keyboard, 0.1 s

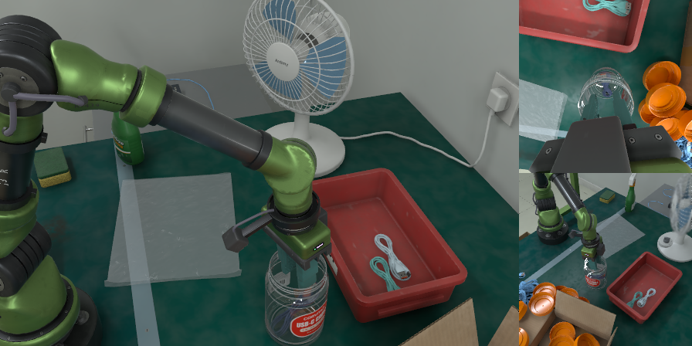R 58 609 503, 9 99 7, 59 0 -81, 29. Camera 1490, 0 64 77, 100 0 0

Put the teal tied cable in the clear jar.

> d3 r18 w2 q1 l1
